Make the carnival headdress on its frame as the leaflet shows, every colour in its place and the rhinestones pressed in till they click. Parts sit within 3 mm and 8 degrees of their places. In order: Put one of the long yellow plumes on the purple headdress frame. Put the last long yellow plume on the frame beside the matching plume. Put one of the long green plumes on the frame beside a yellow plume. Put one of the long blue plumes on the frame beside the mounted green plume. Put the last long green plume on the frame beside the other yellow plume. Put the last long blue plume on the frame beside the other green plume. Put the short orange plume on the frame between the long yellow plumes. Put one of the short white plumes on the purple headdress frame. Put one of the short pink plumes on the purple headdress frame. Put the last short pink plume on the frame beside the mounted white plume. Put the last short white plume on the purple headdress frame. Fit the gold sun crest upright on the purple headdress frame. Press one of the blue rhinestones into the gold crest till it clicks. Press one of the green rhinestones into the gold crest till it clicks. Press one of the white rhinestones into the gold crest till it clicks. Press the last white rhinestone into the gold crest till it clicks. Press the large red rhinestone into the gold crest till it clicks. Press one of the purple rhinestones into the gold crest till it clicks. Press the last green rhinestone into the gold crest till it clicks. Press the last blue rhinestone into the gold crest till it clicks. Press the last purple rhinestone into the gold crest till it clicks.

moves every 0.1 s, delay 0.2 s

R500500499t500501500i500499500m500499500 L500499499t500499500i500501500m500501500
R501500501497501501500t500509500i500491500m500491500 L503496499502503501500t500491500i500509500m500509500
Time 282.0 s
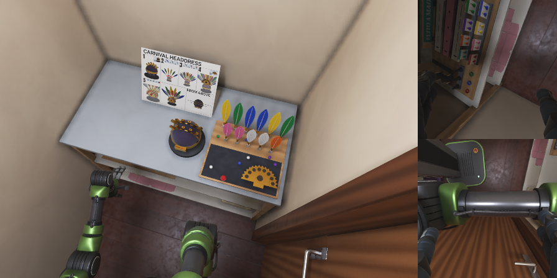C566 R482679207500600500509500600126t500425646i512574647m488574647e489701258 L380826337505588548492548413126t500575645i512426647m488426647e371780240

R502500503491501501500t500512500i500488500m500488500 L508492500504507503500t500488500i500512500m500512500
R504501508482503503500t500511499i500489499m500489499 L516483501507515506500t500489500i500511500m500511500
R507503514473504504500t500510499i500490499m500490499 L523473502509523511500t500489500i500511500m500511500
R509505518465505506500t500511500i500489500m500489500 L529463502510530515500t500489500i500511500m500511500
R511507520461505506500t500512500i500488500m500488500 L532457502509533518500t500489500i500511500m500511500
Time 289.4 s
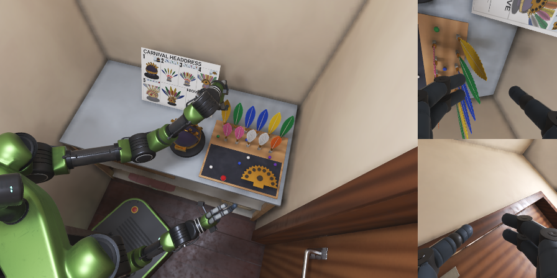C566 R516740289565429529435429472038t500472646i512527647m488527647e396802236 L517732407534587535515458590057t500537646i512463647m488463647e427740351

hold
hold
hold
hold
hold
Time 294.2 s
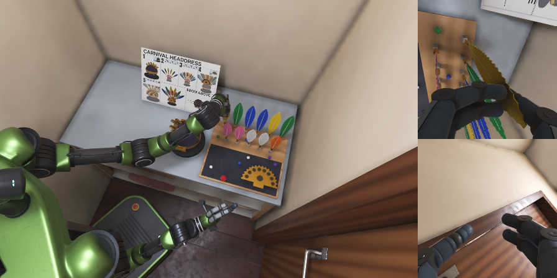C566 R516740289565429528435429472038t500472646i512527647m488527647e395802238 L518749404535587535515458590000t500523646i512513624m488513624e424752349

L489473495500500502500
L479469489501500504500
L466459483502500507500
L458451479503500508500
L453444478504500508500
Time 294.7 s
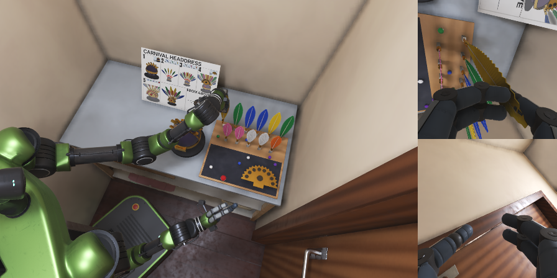C566 R516740289565429528435429472038t500472646i512527647m488527647e395802238 L513738401533588535517458589000t500522646i512515621m488514621e426748349

L452444477503500507500
L453448477502500505500
L456456478501500504500
L461467481500500504500
L468478484500499504500
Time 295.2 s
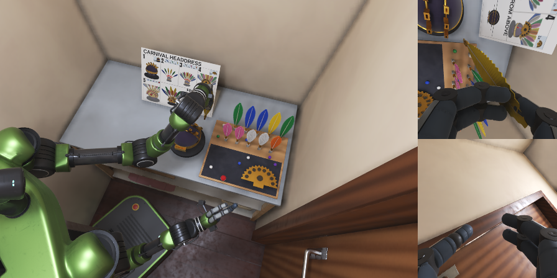C566 R516740289565429528435429472038t500472646i512527647m488527647e395802238 L494715392524589539521456587000t500522646i512515621m488515621e429744344

L478493490
L487505495
L493507499499500501500
hold
L498500500500500501500
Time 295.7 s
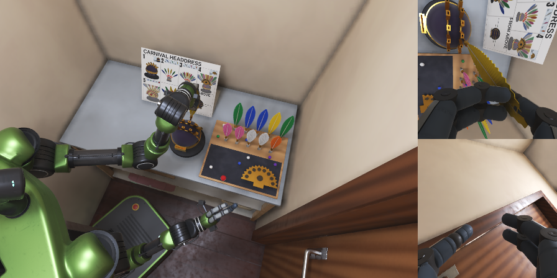C566 R516740289565429528435429472038t500472646i512527647m488527647e395802238 L483709386521589540522456587000t500522646i512515621m488515620e429743342

hold
hold
L498504500501500499500
L497508500502501499500
L497509500
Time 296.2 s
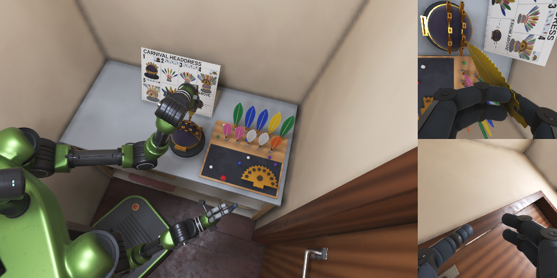C566 R516740289565429528435429472038t500472646i512527647m488527647e395802238 L483710386520590539523457587000t500522646i512515621m488515620e429744342

L497508500
L498506500
L497507500
L497509500
L496512501
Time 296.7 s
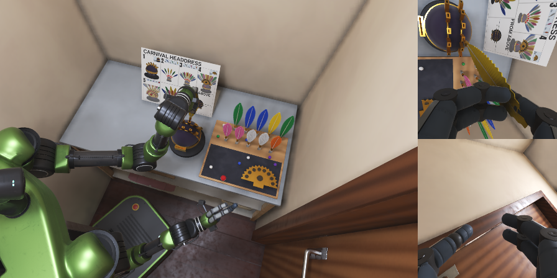C566 R516740289565429528435429472038t500472646i512527647m488527647e395802238 L482714386521589541523455586000t500522646i512515621m488515620e427748342

L496513501
L496512501
L497508500
L498503500
hold
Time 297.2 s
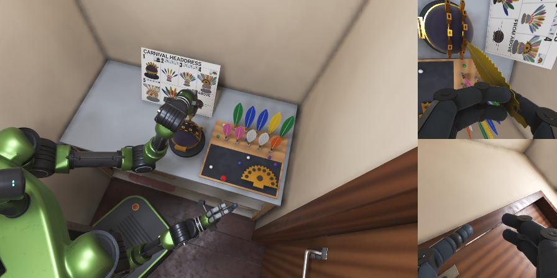C566 R516740289565429528435429472038t500472646i512527647m488527647e395802238 L481719387521589541523455586000t500522646i512515621m488515620e425753342

Li500501502m500501502
hold
Lt500489497i500502501m500502501
L499501501t500496499i500501499m500501499
L499500502t500501500i500500499m500500499
L499499502t500502500i500499499m500499499
L499496502t500503500i500498500m500498500
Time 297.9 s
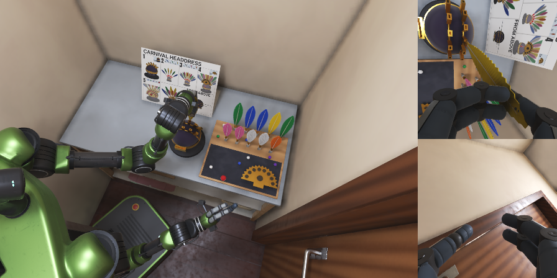C566 R516740289565429528435429472038t500472646i512527647m488527647e395802238 L482719387521589541523455586000t500523646i512514621m488514621e425753342

L501486501t500504500i500497501m500497501
L502475501t500511499i500476516m500477515
L503467500t500513499i500465521m500469519
L504469500t500509499i500464519m500466518
L510488501500500499500t500504500i500473510m500474511
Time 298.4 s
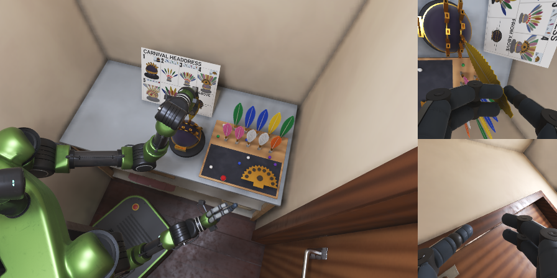C566 R516740289565429528435429472038t500472646i512527647m488527647e395802238 L483713387521589541523455586021t500534646i512495635m488496634e428747342

L517511502499500498500i500483505m500480507
L526535501499500496500i500490502
L533549499498499494500m500493502
L538559496497500493500i500497501
L541562494496500492500i500498501m500498500
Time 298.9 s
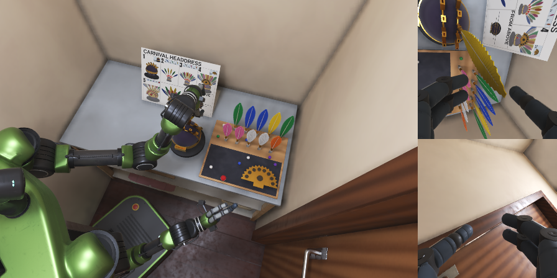C566 R516740289565429528435429472038t500472646i512527647m488527647e395802238 L490716388523589540522455587054t500538646i512466646m488467646e429745342

L542562493496500491500
L543561493496500490500m500499500
L541557495497500490500
L537551497497501490500
L527541499498501492500
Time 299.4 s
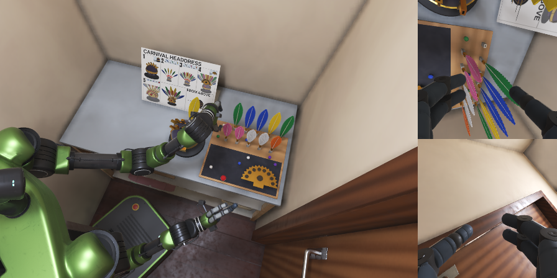C566 R516740289565429528435429472038t500472646i512527647m488527647e395802238 L512746385535587535515458590057t500538646i512464647m488464647e423758340

L517534499
L507534499
L500537498500500499500
L497534497
L497525498
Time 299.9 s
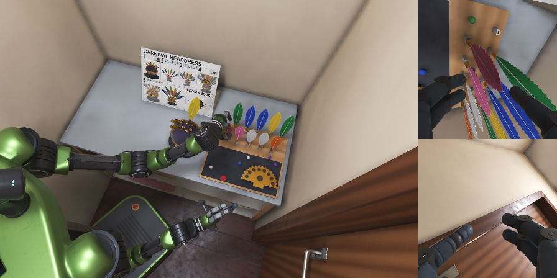C566 R516740289565429528435429472038t500472646i512527647m488527647e395802238 L520763384541585533513459590057t500538646i512464647m488464647e419764339

L498514498
hold
hold
hold
Lt500489500i500508500m500508500
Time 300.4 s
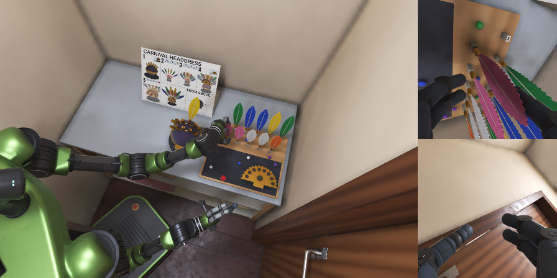C566 R516740289565429528435429472038t500472646i512527647m488527647e395802238 L519770383541585533513459590057t500538646i512464647m488464647e417767338

Lt500490501i500504502m500505502
Lt500490500i500511498m500511498
Lt500490500i500511498m500511498
Lt500491500i500511498m500511498
Lt500493499i500511497m500511497
Li500510497m500510497
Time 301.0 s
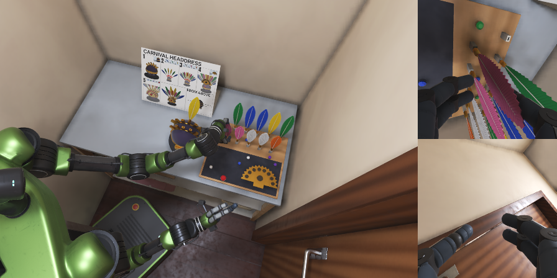C566 R516740289565429528435429472038t500472646i512527647m488527647e395802238 L519770383541585533513459590027t500522646i512477646m488478646e417767338

Li500510496m500510496
Li500510496m500510496
Li500510495m500510495
Li500510495m500510495
Li500509495m500509495
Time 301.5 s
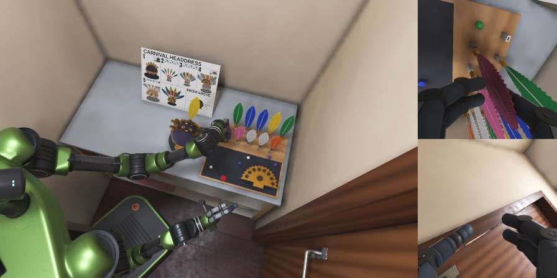C566 R516740289565429528435429472038t500472646i512527647m488527647e395802238 L519770383541585533513459590009t500519645i512493640m488493640e417767338

Li500509494m500509494
Rt500496500i500503499m500503499 Li500509494m500509494
Rt500490500i500509499m500509499 L499498500i500508494m500508494
Rt500491500 L499497500i500508494m500508494
Ri500506500m500506500 L499493500t500499500i500508493m500508493
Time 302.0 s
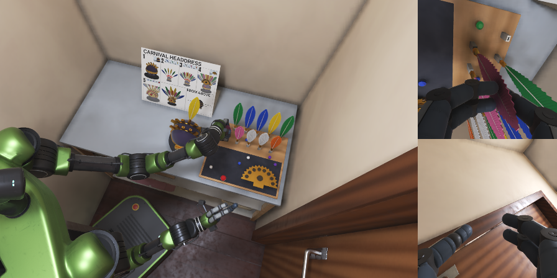C566 R516740289565429528435429472045t500468646i512530646m488530646e395802238 L519770383541585533513459590000t500520645i512506632m488506632e417767338

L498489500t500497500i500508493m500508493
L498483500t500494500i500507493m500507493
R500499501 L498479500t500491499i500507493m500507493
R506498507503499503500 L499478500t500487497i500507493m500507493
R516497516506497508500 L497478499500500499500t500485495i500507493m500507493
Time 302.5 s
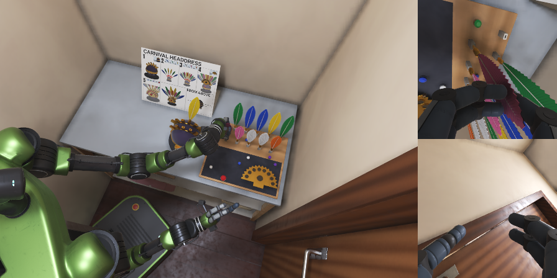C566 R516740289565429528435429472056t500462645i512536646m488536646e395802238 L519765383541585533513459590000t500523647i512513625m488513625e418765338

R529495532512495516500 L491483494499499495500
R539494547517495523500 L482489488497499489500t500495497i500501500
R542494560521497529500 L470493483495498482500t500494497m500504497
R541494566523499532500 L461492482493498476500t500492496
R537494568524503532500 L452490483492498471500t500488496m500503499
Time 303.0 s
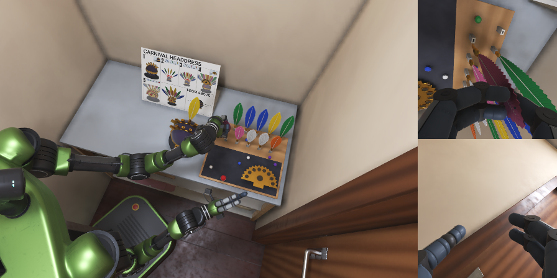C566 R530739304580443519456423455057t500462646i512536646m488536646e417805247 L515759380550581531507461592000t500524646i512514622m488515621e415770337

R534494567525505532500 L447489485490499467500t500485495m500502499
R530494564526507532500 L446489490489499466500
R527495561526508532500 L449489495489499467500
R524495558526509532500 L451489500489499468500
R523495556527509531500 L451490505488499469500
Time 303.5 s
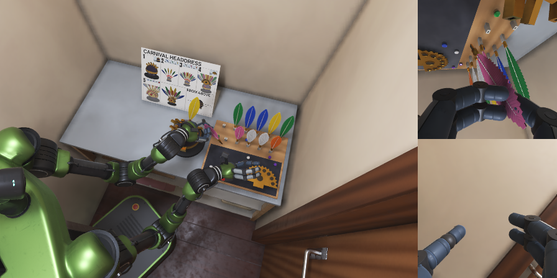C566 R545738330598479500485431430057t500462646i512536646m488536646e442799271 L496754374579556523491474596000t500522646i512513623m488514621e397788335

R522495553527509530500 L448490509486500467500
R521495550528508530500 L445489514485500465500
R520495547528507530500 L441488520484500464500
R520496544529507529500 L439488524483499463500
R521497541529506529500 L438488530481499463500
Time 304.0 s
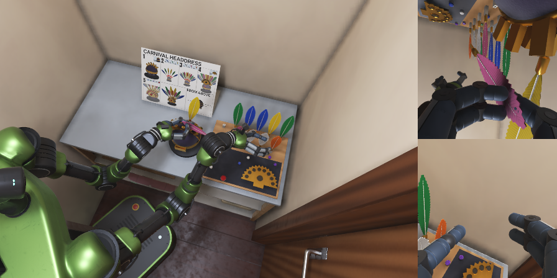C566 R555738354595529487499462408057t500462646i512536646m488536646e461778297 L474749377598514516483501599000t500522646i512513623m488514621e368801334

R522497539529505529500 L438489533480499464500
R523498537529504530500 L440490535481499466500
R523498535530504530500 L442491535482498469500
R523500532529503530500 L444492536482497471500
R523501529528502528500 L443493537482496471500
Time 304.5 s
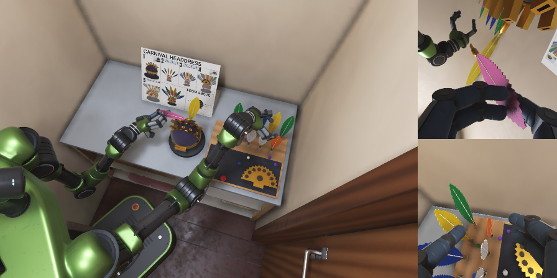C566 R565737374568573504497508400057t500462646i512536646m488536646e478751307 L445742393591464522494539592000t500522646i512513623m488514621e337805324

R522503524524501525500 L441494539481495471500
R520504520521501522500 L438495540481494470500
R515506514516500516500 L435496539481494469500
R511511508511500511500 L434498537482493469500
R505523501 L435501533483493471500
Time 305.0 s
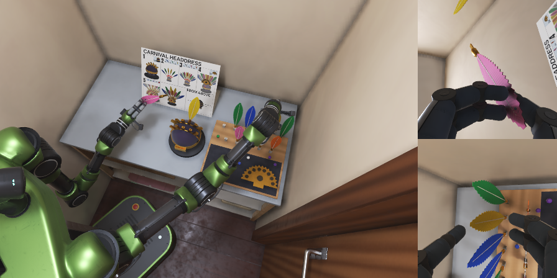C566 R573739386538588530485538409057t500462646i512536646m488536646e489734304 L418739411565437542511563577000t500522646i512513623m488514621e331804315

R501533497 L440502528485493474500
R499535496 L449503520488494479500
R499528496 L461503513491495484500
R499516497500500499500 L476502506495497490500
hold
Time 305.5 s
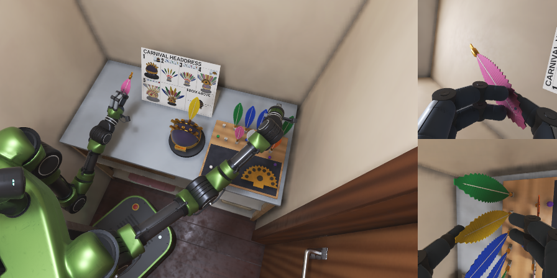C566 R575751387533588535484542411057t500462646i512536646m488536646e489739302 L393740423536429561530571564000t500522646i512513623m488514621e332803308

L496500500
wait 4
R499499499 L500499499
hold
hold
hold
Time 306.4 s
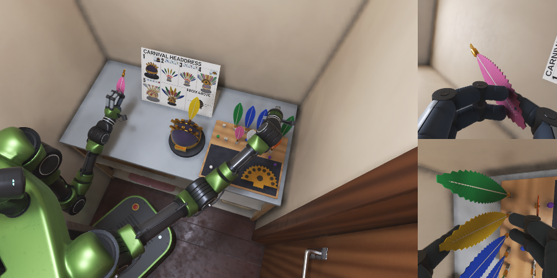C566 R575753386534587535484542411057t500462646i512536646m488536646e488741301 L390740424532429563532570563000t500522646i512513623m488514621e332802307

Rt500510500i500492500m500492500
Rt500509501i500496502m500496502
Rt500509500i500489498m500489498
Rt500510500i500489498m500489498
Rt500510500i500489498m500489498
Ri500490497m500490497
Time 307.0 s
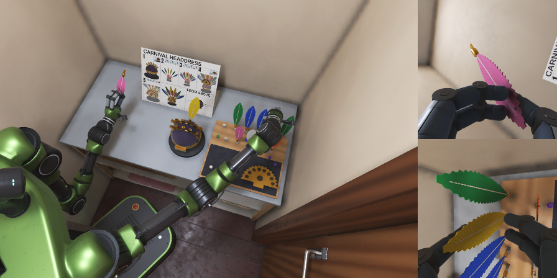C566 R575753386534587535484542411035t500474646i512526646m488526646e488741301 L390740424532429563532570563000t500522646i512513623m488514621e332802307

Ri500490497m500490497
Ri500490496m500490496
Ri500490496m500490496
Ri500490496m500490496
Ri500491495m500491495
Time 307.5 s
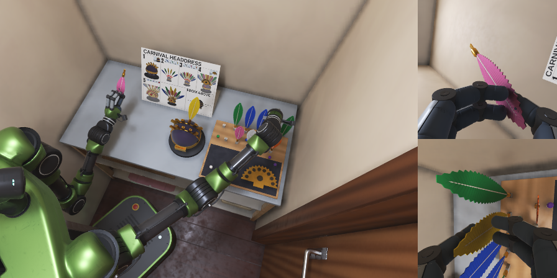C566 R575753386534587535484542411013t500481646i512511641m488511641e488741301 L390740424532429563532570563000t500522646i512513623m488514621e332802307

Ri500491495m500491495
Ri500491495m500491495
Ri500491494m500491494
R499498499i500492494m500492494
R499497499i500492494m500492494
